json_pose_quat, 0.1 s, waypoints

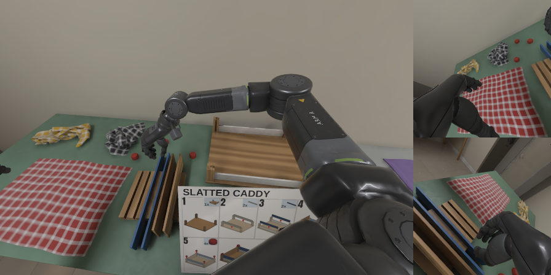R 468 -20 178, 0 0 -100, 22 97 0, 15, tips 15 32 124, 21 62 126, 4 62 126, -13 62 122, -28 65 109. L 401 339 314, 0 0 -100, -98 17 0, 96, tips 15 12 123, 21 -106 124, 4 -106 125, -13 -107 122, -28 -104 102. Base. Head -25 45. Camera 66 -33 629, 64 -30 -71, -42 -91 0
{"right": {"position": [0.468, -0.020, 0.178], "rotation": [0.002, -0.113, -0.994, 0.001], "gripper": 0.015, "thumb": [0.015, 0.032, 0.124], "index": [0.021, 0.062, 0.126], "middle": [0.004, 0.062, 0.126], "ring": [-0.013, 0.062, 0.122], "little": [-0.028, 0.065, 0.109]}, "left": {"position": [0.401, 0.339, 0.314], "rotation": [0.002, -0.643, 0.766, -0.001], "gripper": 0.096, "thumb": [0.015, 0.012, 0.123], "index": [0.021, -0.106, 0.124], "middle": [0.004, -0.106, 0.125], "ring": [-0.013, -0.107, 0.122], "little": [-0.028, -0.104, 0.102]}, "base": [0.000, 0.000, 0.000], "head": [-0.438, 0.784]}

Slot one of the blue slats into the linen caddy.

{"right": {"position": [0.447, 0.025, 0.162], "rotation": [0.003, -0.203, -0.979, -0.003], "thumb": [0.015, 0.031, 0.124]}, "left": {"position": [0.401, 0.338, 0.313], "rotation": [0.003, -0.644, 0.765, -0.002]}, "head": [-0.439, 0.794]}
